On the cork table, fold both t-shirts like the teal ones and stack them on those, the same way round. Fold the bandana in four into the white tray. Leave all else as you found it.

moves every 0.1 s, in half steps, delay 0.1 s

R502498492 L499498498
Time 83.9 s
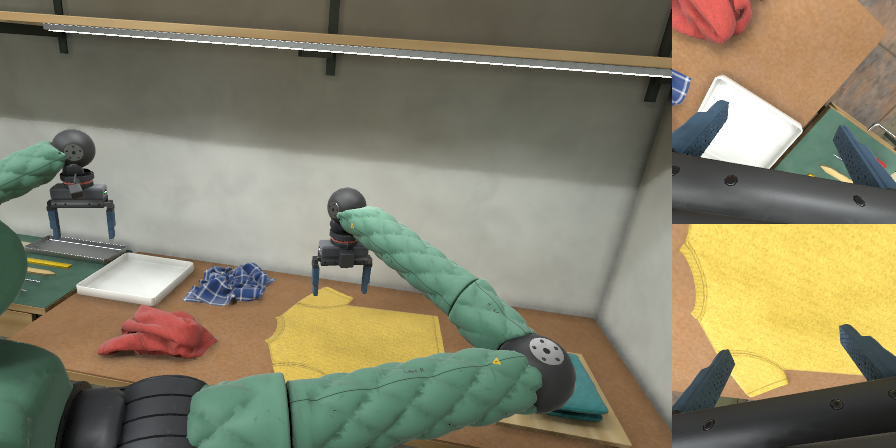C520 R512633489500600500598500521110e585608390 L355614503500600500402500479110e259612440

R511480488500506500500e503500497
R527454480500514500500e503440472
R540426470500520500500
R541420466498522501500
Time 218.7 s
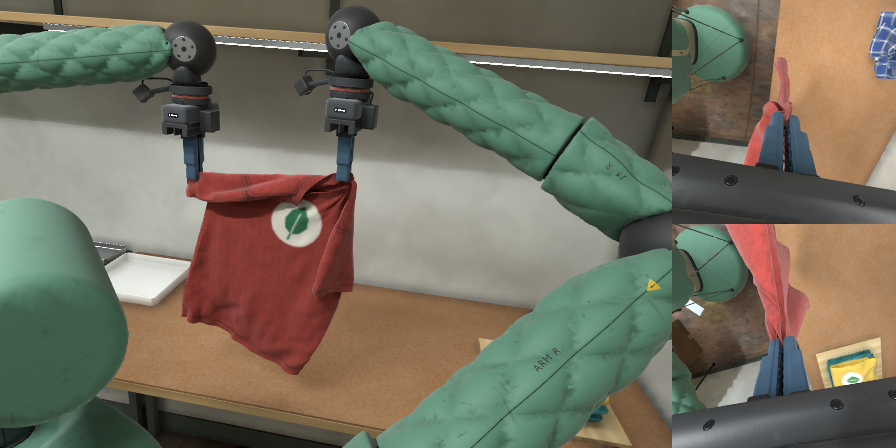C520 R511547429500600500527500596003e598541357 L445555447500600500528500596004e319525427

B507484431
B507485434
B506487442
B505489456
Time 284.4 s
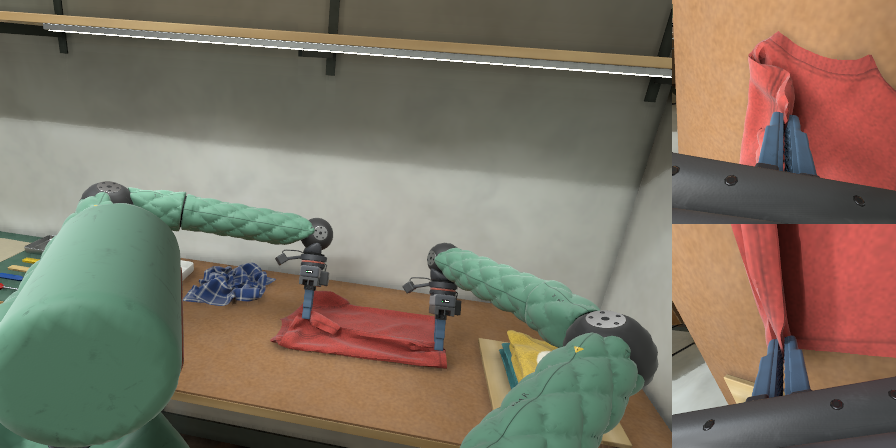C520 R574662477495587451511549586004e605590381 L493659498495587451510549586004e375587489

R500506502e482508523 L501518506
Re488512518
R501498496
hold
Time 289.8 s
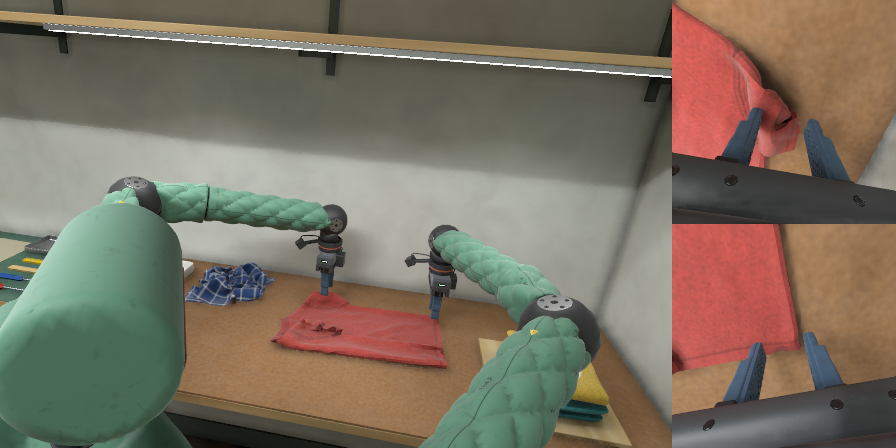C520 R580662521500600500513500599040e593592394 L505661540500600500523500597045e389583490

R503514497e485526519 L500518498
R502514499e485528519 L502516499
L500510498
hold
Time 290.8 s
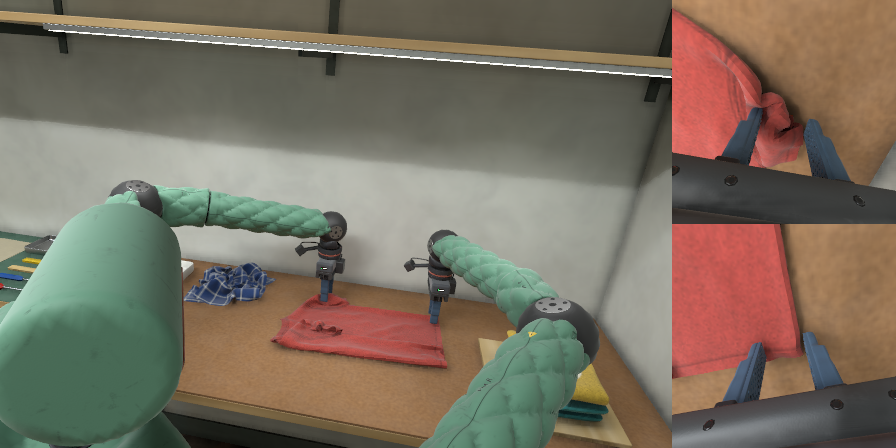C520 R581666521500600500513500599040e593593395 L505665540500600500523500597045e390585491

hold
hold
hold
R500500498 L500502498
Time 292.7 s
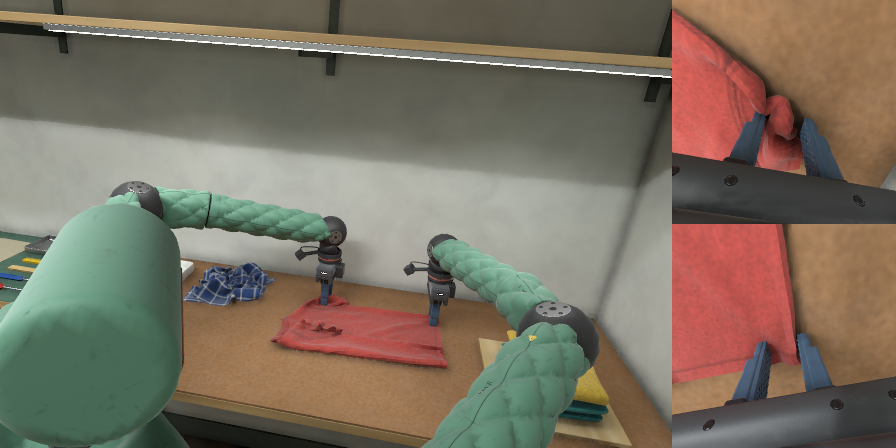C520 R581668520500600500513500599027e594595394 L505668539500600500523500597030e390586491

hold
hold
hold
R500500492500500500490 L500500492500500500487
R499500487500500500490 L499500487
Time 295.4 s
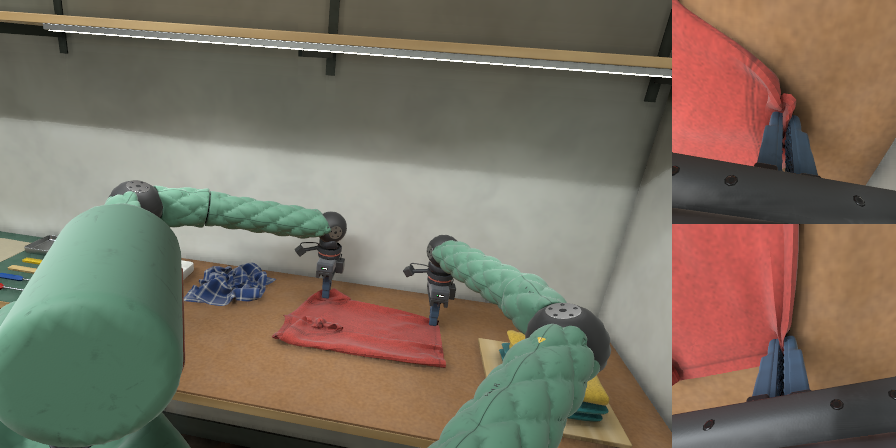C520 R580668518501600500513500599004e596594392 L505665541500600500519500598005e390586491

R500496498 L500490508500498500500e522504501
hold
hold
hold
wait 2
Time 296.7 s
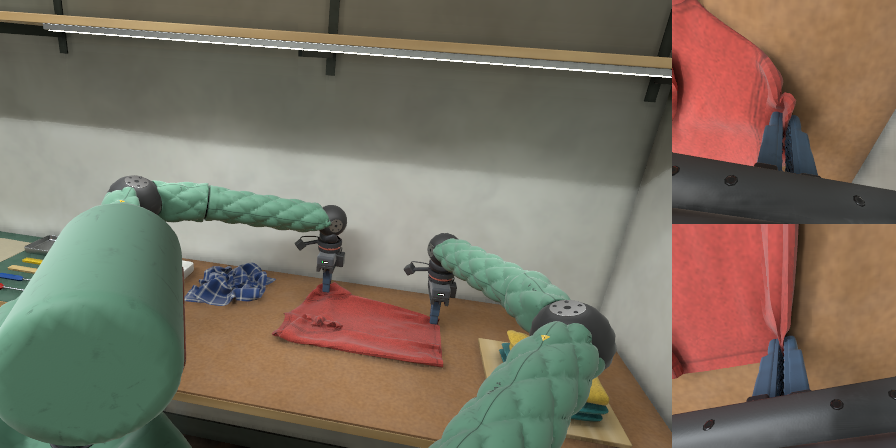C520 R580666517501600501513499599004e597591390 L505660541501600502518498598005e389582490

R498482489511500498500 L498470473509500498500
R499484487513500499500 L497472470511500498500
R497484485513500499500 L493474468513500499500
R500484484515500499500 L496476466515500497500e493484494
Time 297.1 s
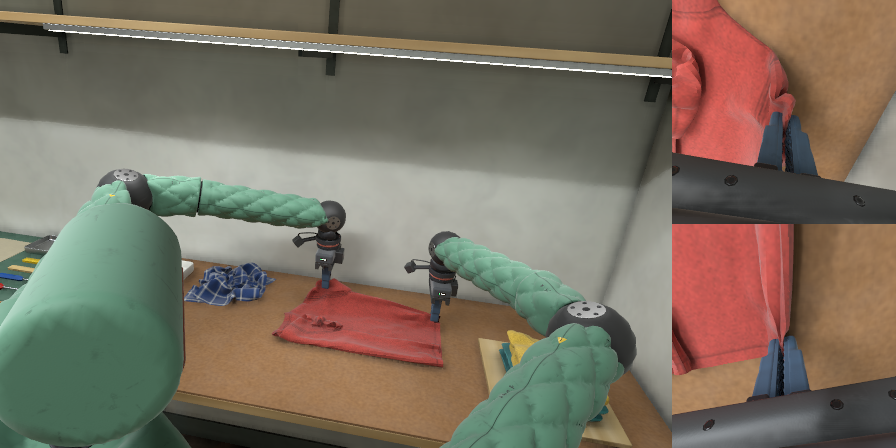C520 R580662515502600508512491599004e601589385 L504654536502600508518491598005e385578488

R500486484517500498500 L496478464515500497500e493482494
R500486484517500498500 L494480464517500498500e493484494
R498488483517500498500 L495484462517500498500
R498492483517500498500 L495488462517500498500
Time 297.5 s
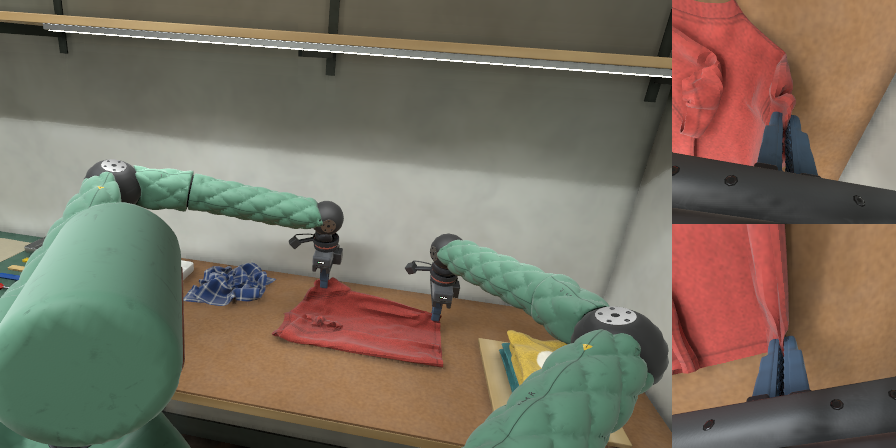C520 R579660512503598519512480597003e606587378 L503650529503598520518480596005e380573486

R498494483519500498500e518502477 L495492462517500498500
R500496484519500498500 L495496462519500498500
R498494483519500498500 L495498462519500496500
R498496483517500498500 L495502462517500498500
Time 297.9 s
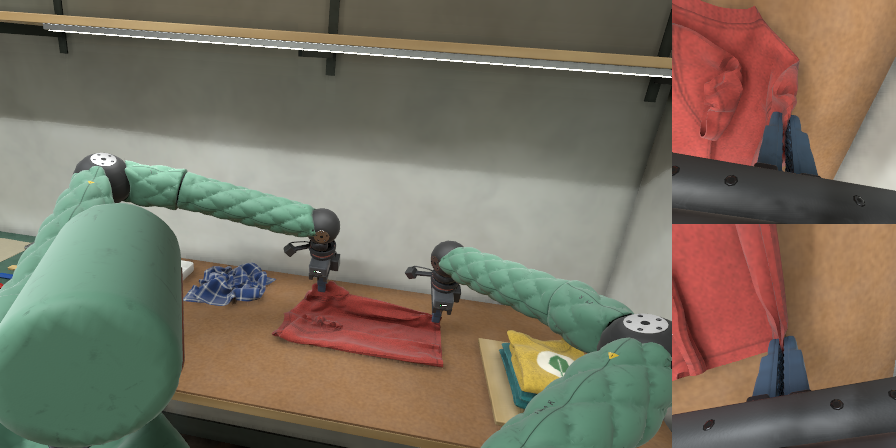C520 R579659509505595532512468594003e611585371 L502649521505595532517467593005e376569484

R497498485517500498500 L494504464515500497500
R499502485515500497500 L496508466515500497500e508496500
R499504485513500497500 L495510468515500497500
R499504485513500499500 L495514468513500499500
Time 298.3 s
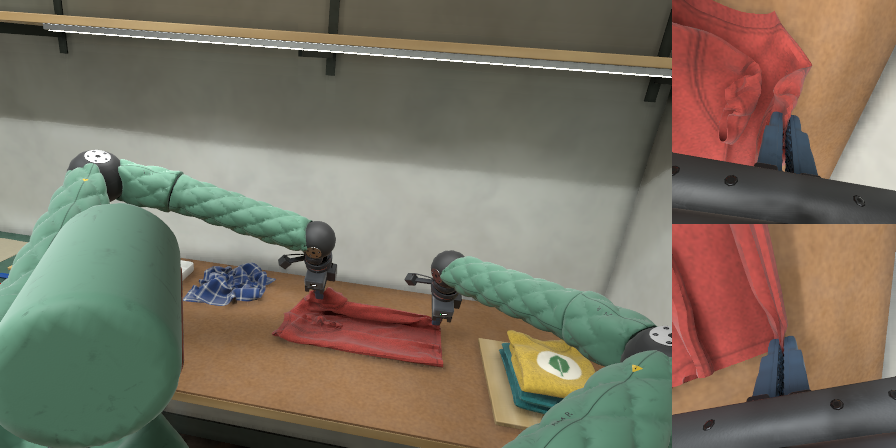C520 R578659506507590543511457589003e615585364 L501650514507590543516456588005e374568483

R497506487513500499500 L497516470511500498500
R496508489511500498500 L498520475509500498500
R498508491506500499500 L497522479506500499500
R498508491504500501500 L496522483504500499500
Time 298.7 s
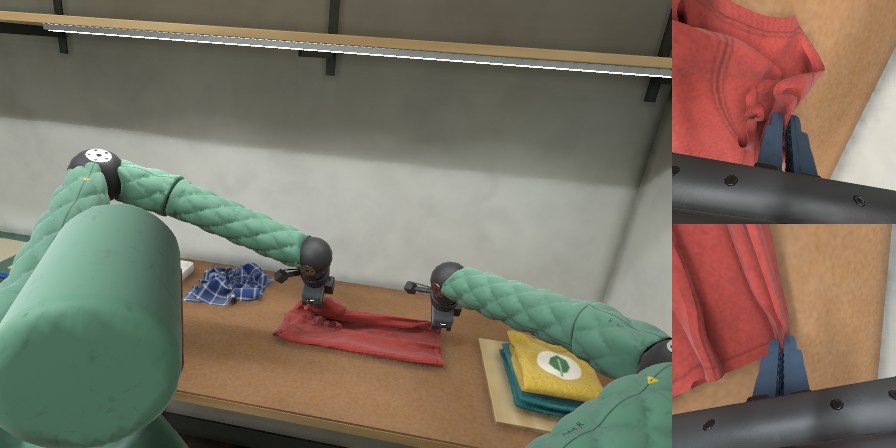C520 R578661504508586550511449585003e618586360 L500654508509586550516449585005e375568483

R499508494 L497520485
R499504496502500499500 L498512491502500500500
hold
hold
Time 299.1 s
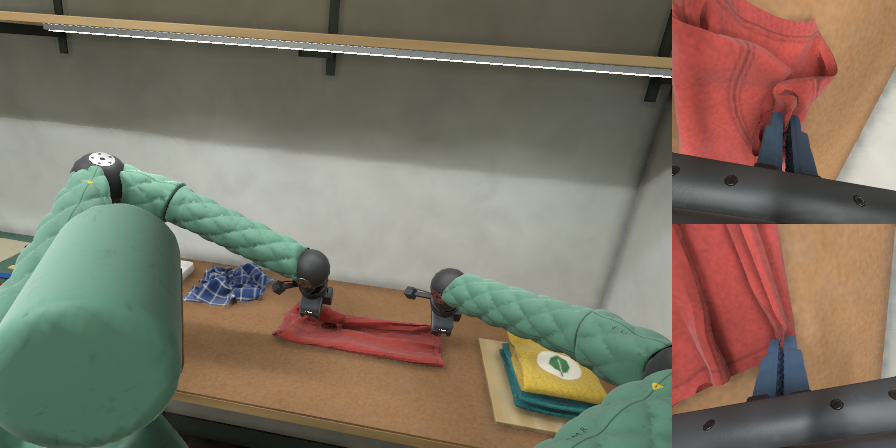C520 R578663503508585552511447584003e619588359 L499659506509585552516447583005e375570484

hold
hold
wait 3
R500494502498500501500e492504517 L501492502498500500500
R501490506493500503500e486500525 L502486509494500501500
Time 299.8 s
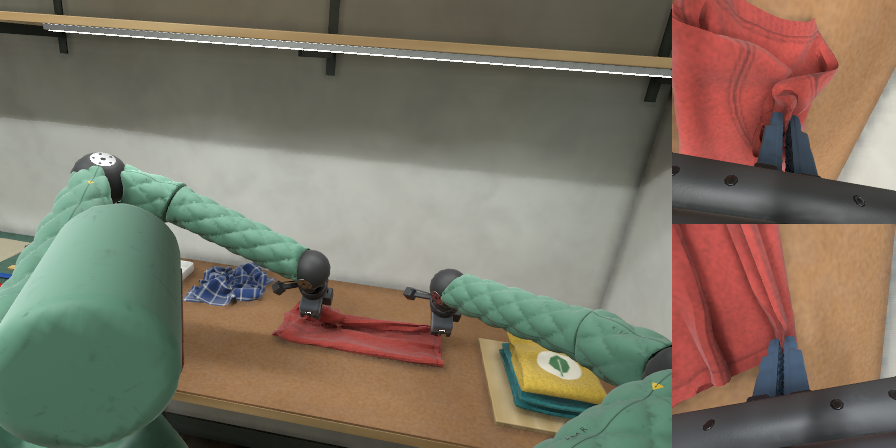C520 R578663503508585552511447584003e619588359 L499659506509585552516447583005e376570484

R500488508491500502500 L501484513491500502500e510500502
R500490508490500500500 L501486513491500502500e512502503
R503490507490500500500 L502486511491500502500e512502503
R502490509491500502500 L501486513491500502500
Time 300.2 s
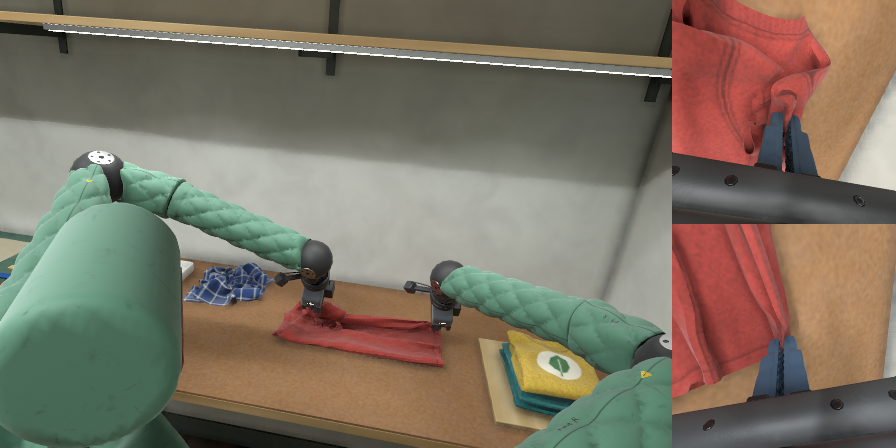C520 R578662505507589546511453588003e617585362 L500657509507588547517453587005e375569484

R502492511493500503500 L503488515492500500500
R502496511494500501500 L502494517494500501500
R502498511494500501500 L502496519496500501500
R501496513494500501500 L504496519496500501500
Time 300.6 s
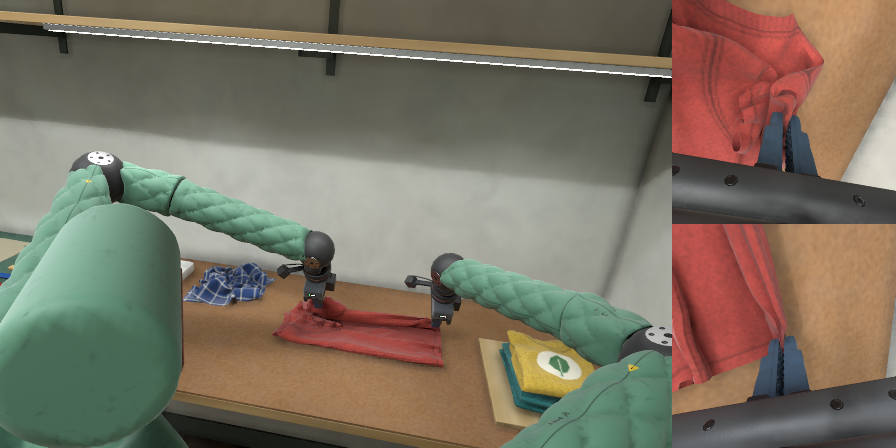C520 R579661507506591541511459590003e615585366 L500655512507591541517458589005e375569484

R501496513494500501500 L504496519494500501500
R502498509 L502498517
R502502500502500499500 L501504504502500500500
R502504492509500498500 L498510489509500498500
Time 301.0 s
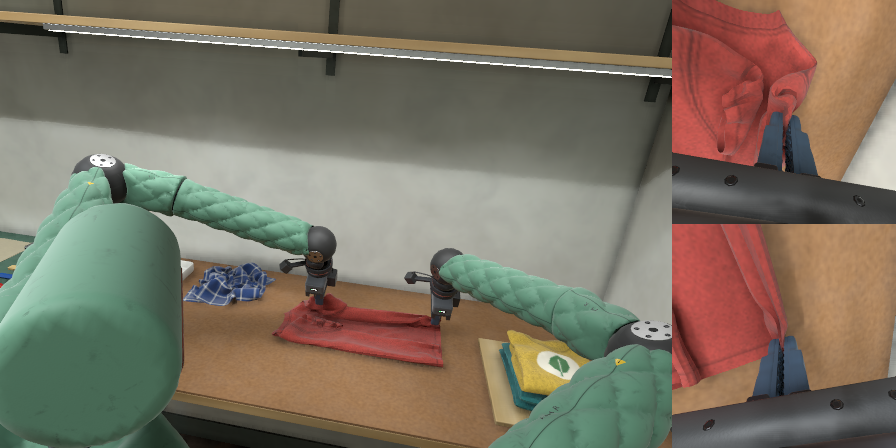C520 R579661510506592538512462592003e612586369 L501656517506592538517461591005e376570485

R501506488513500499500 L498514483513500499500e516504504
R499508485513500499500 L497514485513500499500e518502504
R499508487513500499500 L499514485513500499500
R496506489513500499500 L499514487513498499500
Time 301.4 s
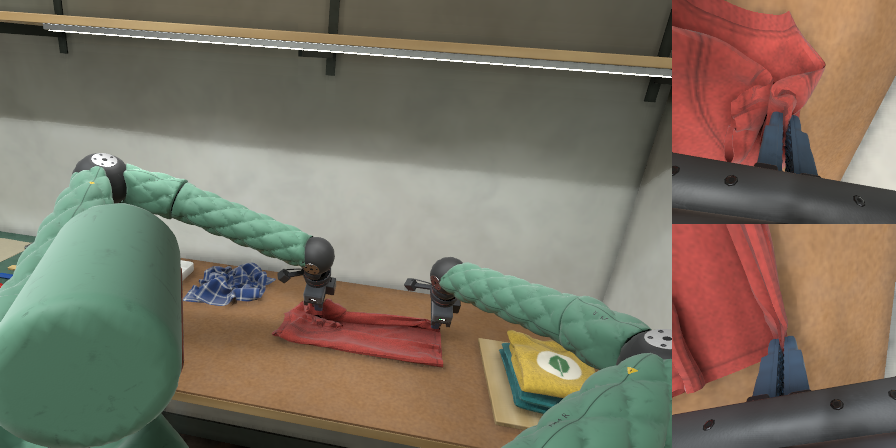C520 R579663508507589545511454588003e615587366 L501659514507589546517454587005e376570485

R498504491 L498508489
R499500496 L499500496502500499500
L499498498
hold
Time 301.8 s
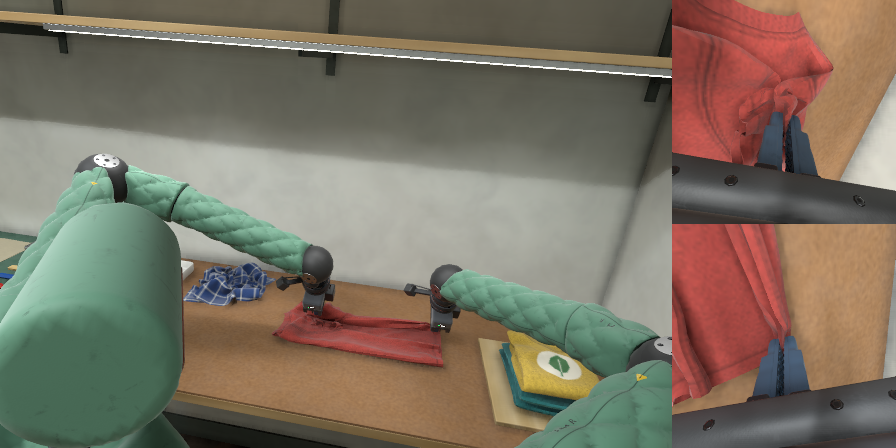C520 R579665507507587549511451586003e617588363 L500661513508587549516450585005e377570485

hold
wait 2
R498494489506500499500 L499492496
R496490481509500498500e507502489 L499490494
R498492481e503502495 L499492494502500500500
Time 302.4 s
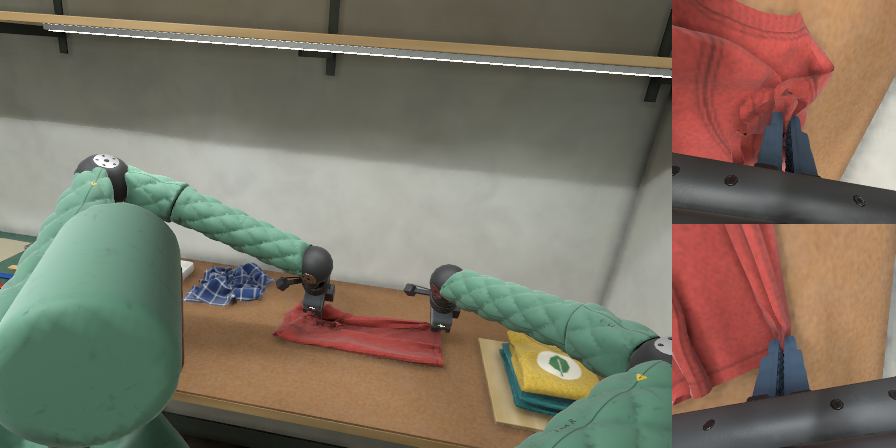C520 R579664506508586550511449586003e617588362 L500661512508587549516450585005e377570485

R500494492e499508504
Re495510511
hold
hold
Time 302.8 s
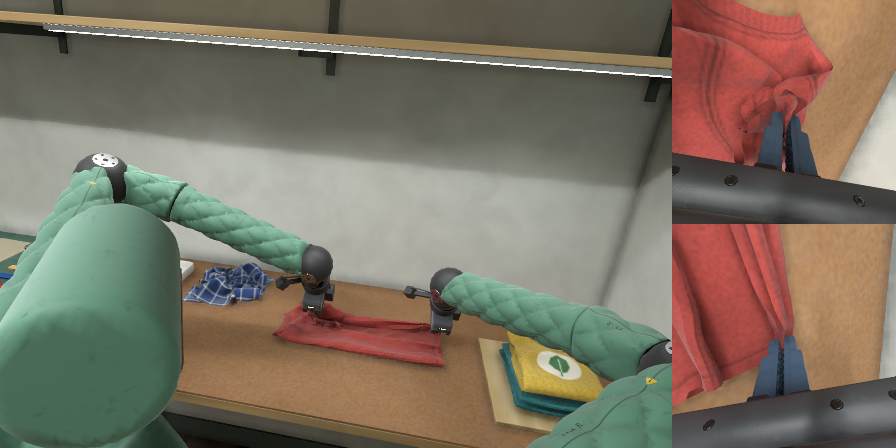C520 R578664505508585552510447584003e618587360 L500660512507586550516450585005e377570485

hold
hold
hold
R499496498
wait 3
R499496496502500500525 L499494496500500500525
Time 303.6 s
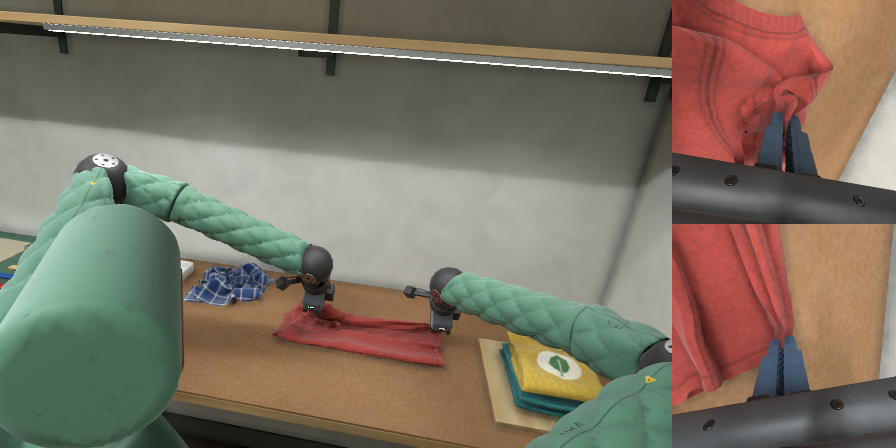C520 R578664504508585552510448584003e618586360 L500660512507586550516450585005e377570485

R499494494 L499490494
hold
R499496496 L499494494
R497496485 L497496485504500499500
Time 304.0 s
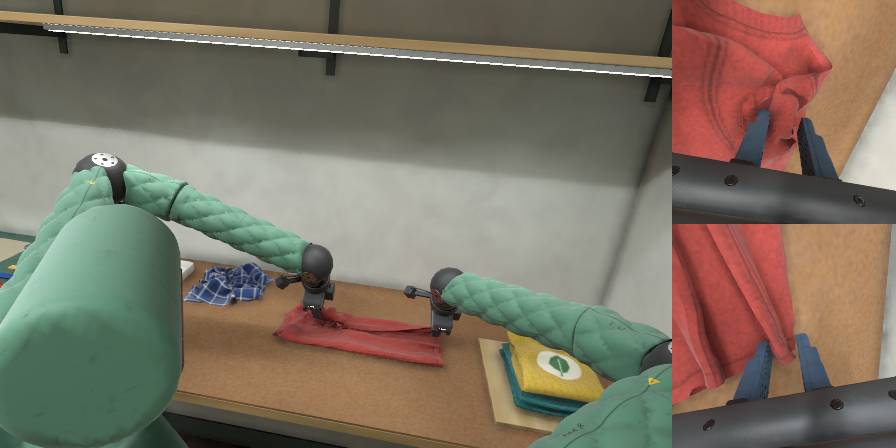C520 R578663504508585553511447584028e618586360 L500659511507587550516450585030e376570485

R496492472 L495492470506500499500
R495486462 L494488457506500499500e513490499
R494482455498500500500 L495484452
R493476449492500500500 L493480451498500501500
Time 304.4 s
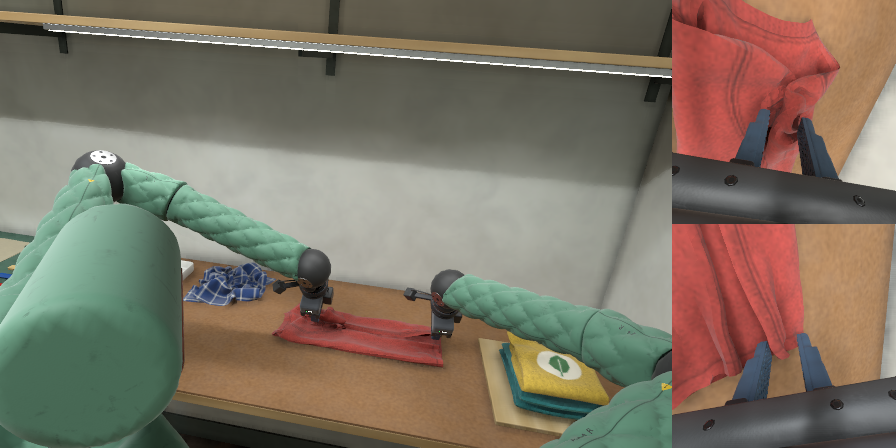C520 R577662498508585553511447584028e620585356 L499658505508585553516447583030e376568484

R493468451485500503500 L493476453489500502500
R494450457477500503500e492470498 L492456457479500503500
R492440465474500504500e486466509 L492442465470500503500
R493452478483500502500 L493454478477500503500
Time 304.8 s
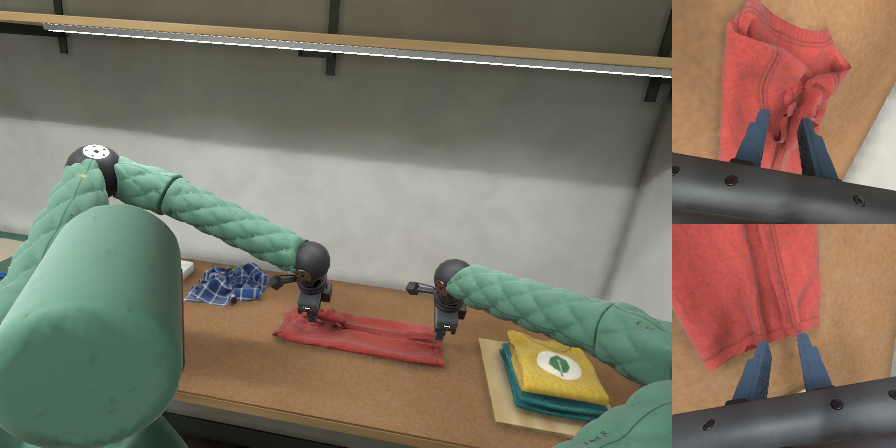C520 R576654489507591542511458590028e621581351 L498651496506590544517456588030e374565482

hold
hold
hold
hold
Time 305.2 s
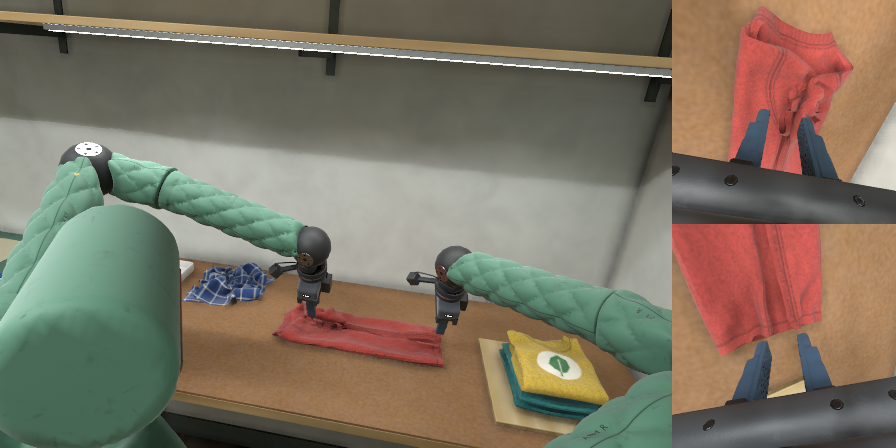C520 R576650487506593537512462592028e620577351 L497648494506593537517463591030e372564482

hold
R499494498 L496494499
R498496500 L496496499
hold
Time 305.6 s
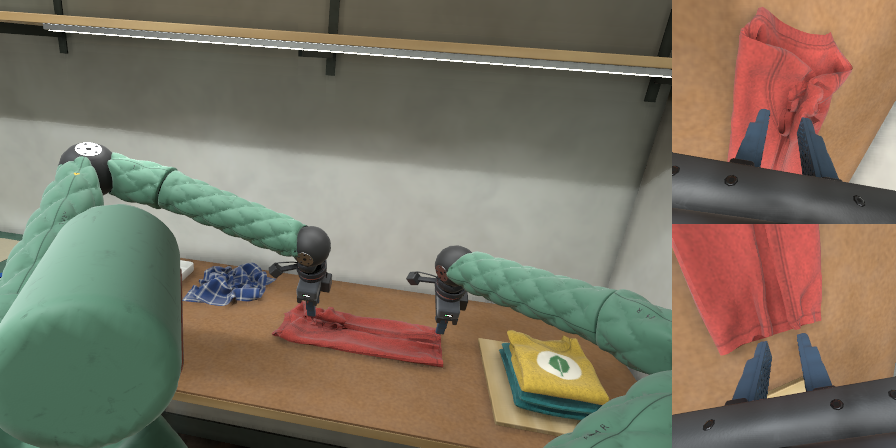C520 R576650487506593537512462592028e620577351 L497648494506593537517463591030e372564481

hold
hold
R480486489497512505517 L495488505495510503515
R461476481494526509500 L489480510490520506500
R450468478493532511500 L485476513488526507500e488506499
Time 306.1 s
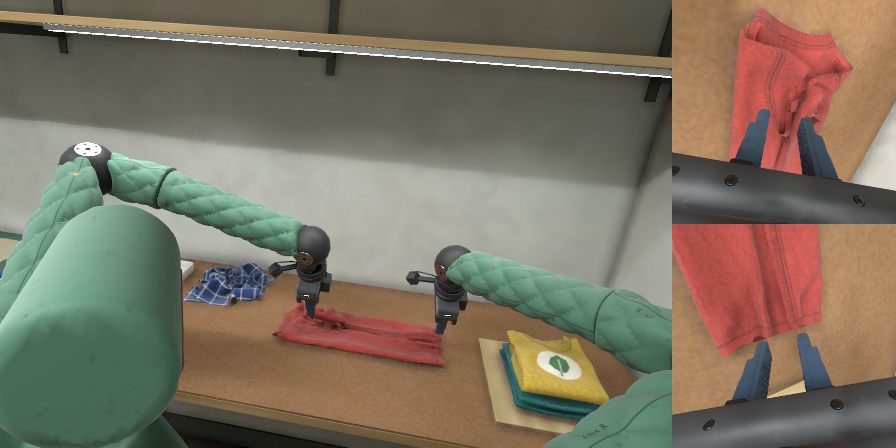C520 R574650487506593536515463592028e620576351 L497647495506593536520464591030e371564481

R450470478493534511500 L485478511488526507500
R452472476493532511500e482480523 L487478511488524507500
R452472476493532511500e483480521 L487478511488526507500
R454474477495532511500e483482521 L487478511490526508500
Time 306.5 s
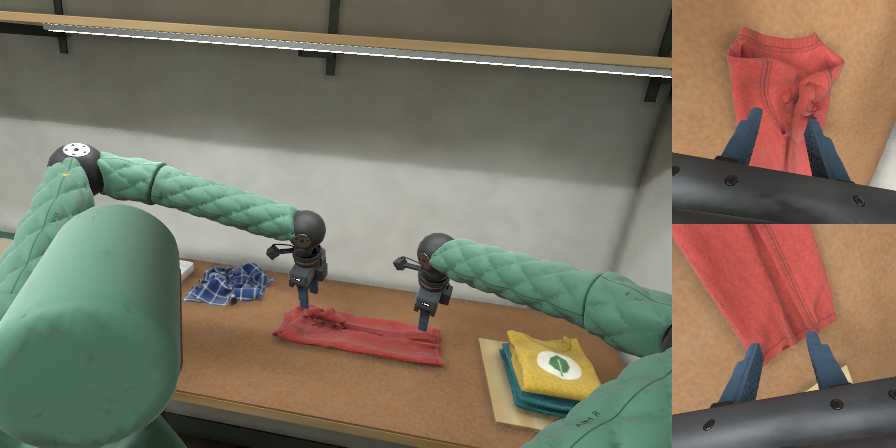C520 R564644482506595530540470587045e617571353 L494643498506596526538474588045e366565480

R450472476495534511500 L487478511489526510500
R450470476493532511500 L487476511488526509500
R452472478493532511500 L487478511488524507500
R452472478493532511500 L485478511488524507500
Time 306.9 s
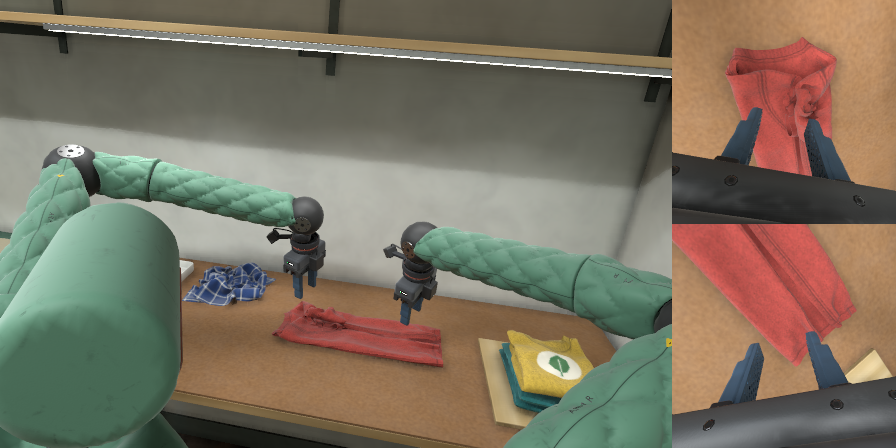C520 R554638478506597525561477576045e614565355 L491639500504599517556484581045e364566480

R456474477493530511500e483486519 L487478511490522508500
R473482485496518507500e489492514 L493486504493514504500
L498492500498506501500
hold
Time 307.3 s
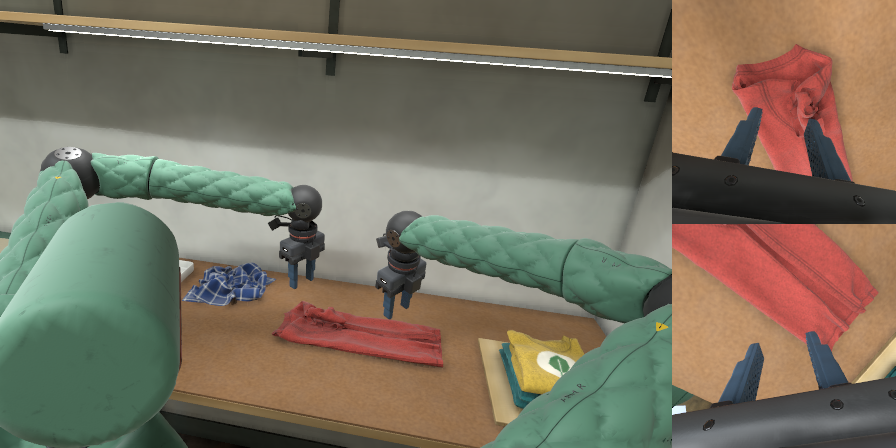C520 R545634474504598520577484562045e611561357 L488635503502600509568493573045e363567481

hold
hold
hold
R501498496 L503498497
hold
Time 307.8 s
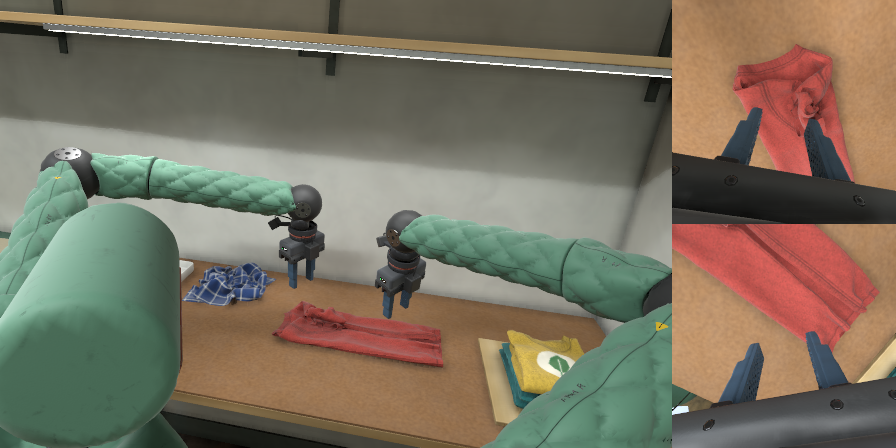C520 R545634474503598520577485562045e610561357 L488635503502600509569493572045e362567481

hold
hold
L508502508501514502483
L518508519505528505500e532508512
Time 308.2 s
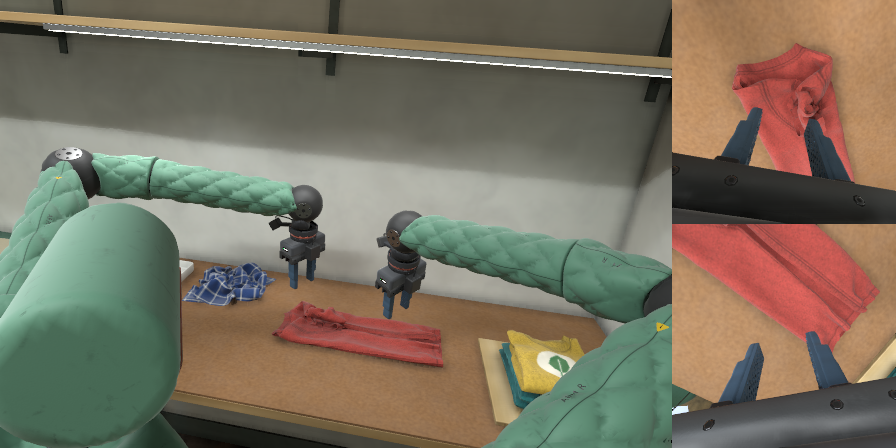C520 R545634474503598520577485562045e611561357 L489635503502600509569493572045e363567481

L524512522507536506500e540508514
L526512522505536503500e538510513
L524512520505534503500e536512513
L522512522505536503500e536514513
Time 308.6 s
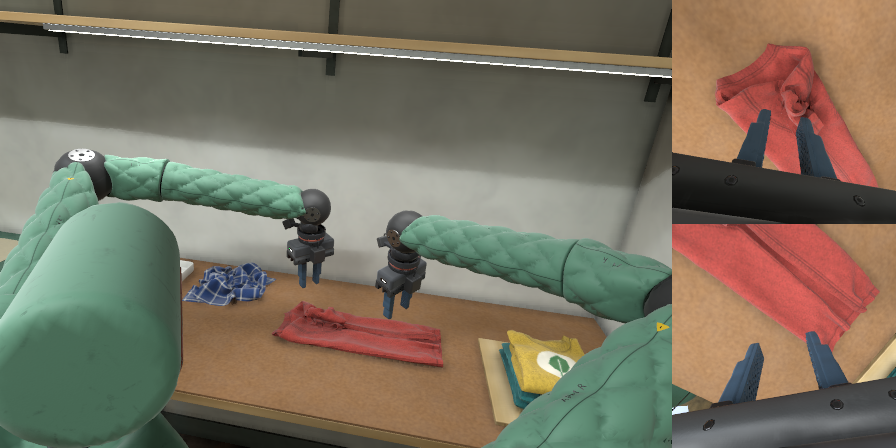C520 R545634474503598520577485562045e611561357 L494639508501599512585493552028e368568482

L524510522507536506500
L526512522507536506500
L524512522505534503500
L522512522505534503500
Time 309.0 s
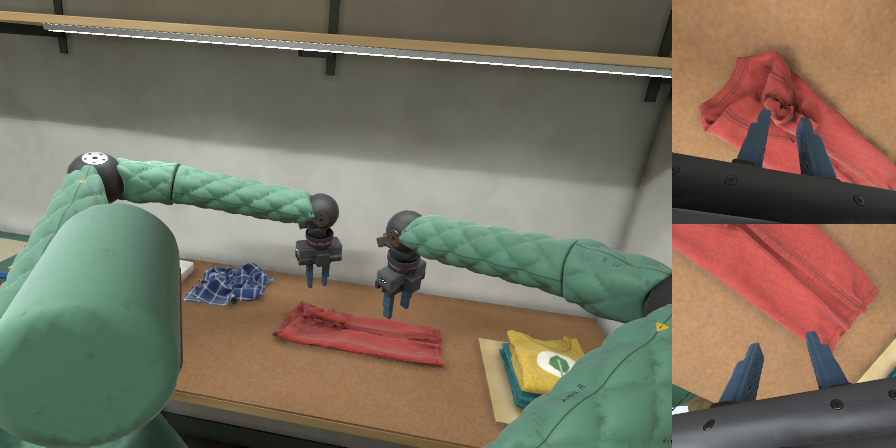C520 R545634474503598520577485562045e611561357 L499642514501599516596495527028e374569484

L524510522507534504500
L526510520507536504500e535514510
L524512520505536505500e537512509
L522514522505534505500e533516510
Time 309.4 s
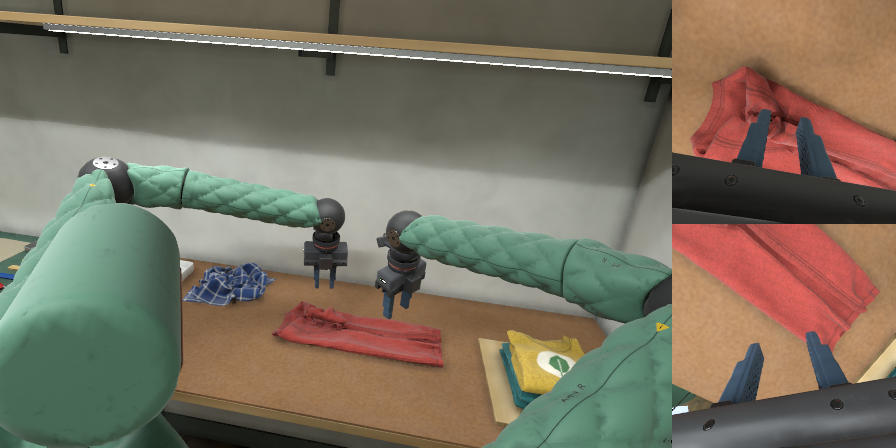C520 R545634474503598520577485562045e611561357 L504645519502598519600497501028e378572486

L514524511508520502500e524520510
L505534503511508498500e517518508
L500540498511500498500
L499542496509500498500
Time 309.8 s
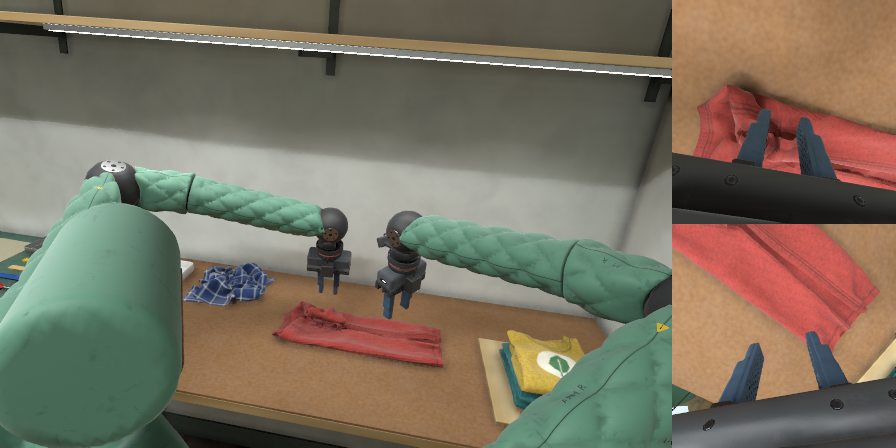C520 R545634474503598520577485562045e611561357 L506651521504597524599499488028e381574487

L501542496509500498500
L499538498509500498500
R500498498 L499522487506500499500
L497506479504500499500
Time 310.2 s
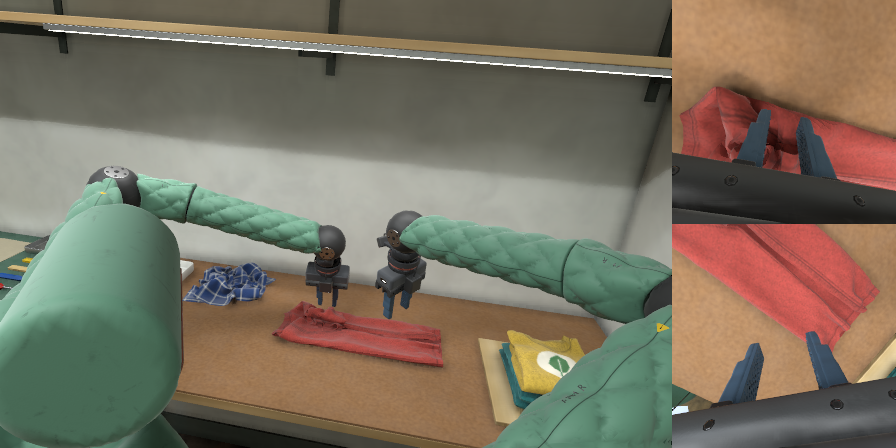C520 R545634474503598520577485562045e611561357 L506660521505595530599499488028e381577488

L498498475
L496496472502500500500e510498500
L496496472
L498496473502500500500
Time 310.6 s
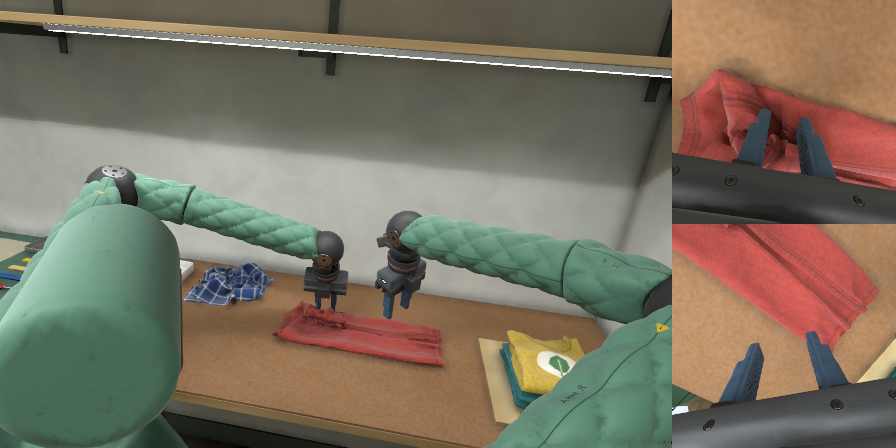C520 R545634474503598520577485562045e611561357 L505661516505595532599499488028e380577487

L498498475
L496498474
L496498474502500500500
L496496474
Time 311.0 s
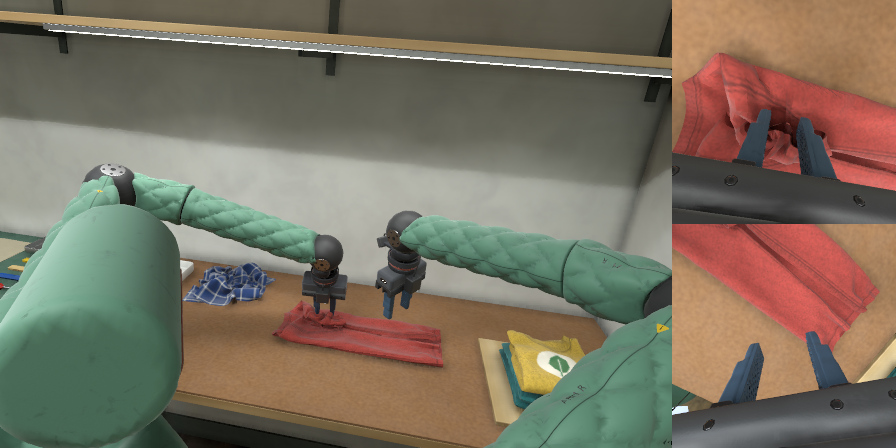C520 R545634474503598520577485562045e611561357 L505661511505594533599499488028e380576487

L496496472
L496496472502500499500
L496498472e508500502
L496498472e512496501
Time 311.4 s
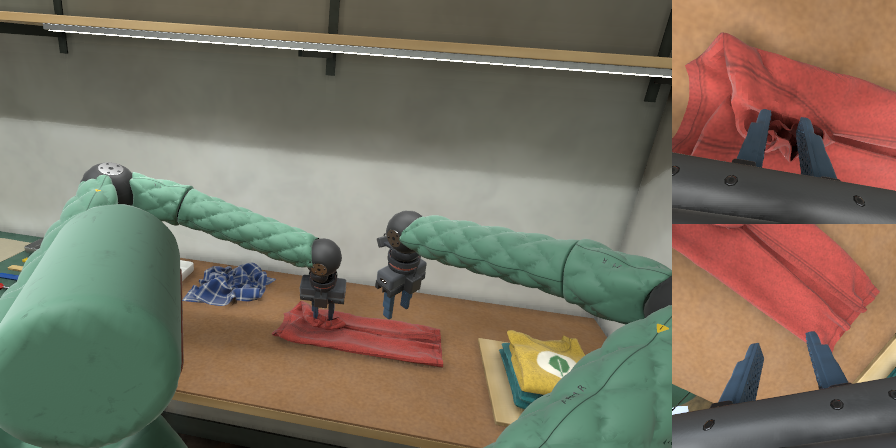C520 R545634474503598520577485562045e611561357 L504661506505594534599498488028e379575487

L496498472e510502502
L497500470
L496500472
L496498472
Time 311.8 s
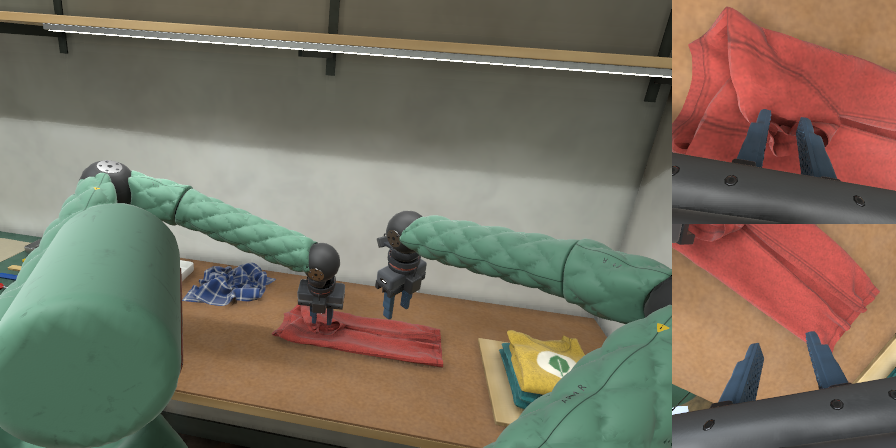C520 R545634474503598520577485562045e611561357 L503661500506594534599498488028e378574486

L497498470
L496496472
L498488475494500501500
L497478479489500502500
